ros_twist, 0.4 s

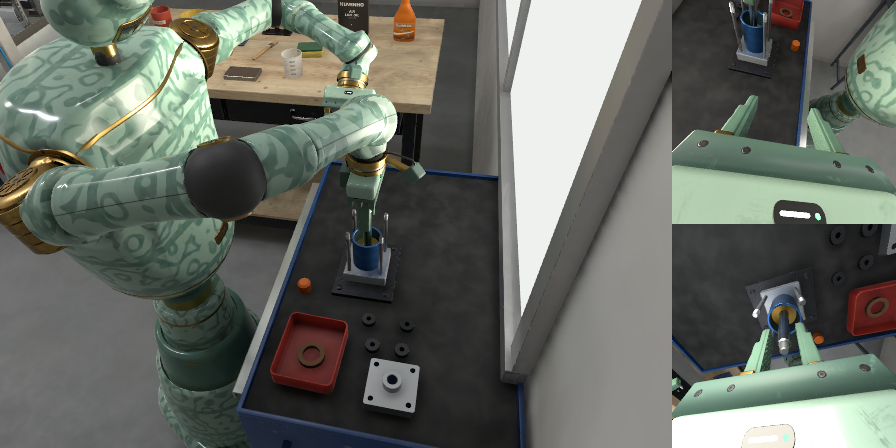R 455 5 155, -1 0 -100, -2 -100 0, 32. L 363 225 152, -1 -77 -64, -100 0 1, 70. Base. Camera 575 -636 795, -19 68 -71, 97 22 -5

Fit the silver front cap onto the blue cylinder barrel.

right_twist: {linear: {x: -0.001, y: -0.001, z: 0.034}, angular: {x: 0.00, y: 0.00, z: -0.01}}
right_gripper: {position: 0.032}
left_twist: {linear: {x: 0.000, y: 0.000, z: 0.000}, angular: {x: 0.00, y: 0.00, z: 0.00}}
left_gripper: {position: 0.070}
cmd_vel: {linear: {x: 0.000, y: 0.000}, angular: {z: 0.000}}
